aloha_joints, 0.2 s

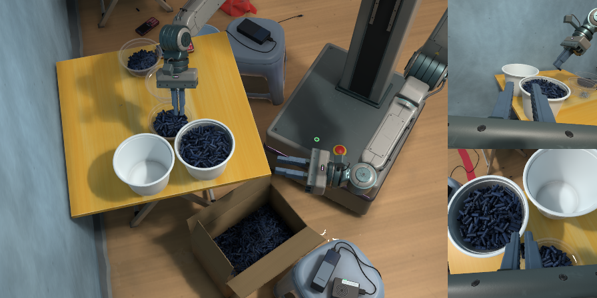R joints -2 28 97 47 -63 153, 543 -359 176, 49 32 -81, 47 -88 -6, 6. L joints 8 -6 71 88 -68 79, 570 -16 213, 34 -94 0, -94 -34 0, 24. Torso joints 660. Camera 1253 252 1480, -44 -28 -85, -53 85 -1
[0.141, -0.111, 1.247, 1.532, -1.192, 1.374, 0.21, -0.030, 0.494, 1.689, 0.823, -1.108, 2.663, 0.05, 0.660]

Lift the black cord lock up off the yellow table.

[0.174, -0.112, 1.229, 1.525, -1.187, 1.391, 0.21, -0.084, 0.373, 1.768, 0.886, -0.921, 2.542, 0.00, 0.660]
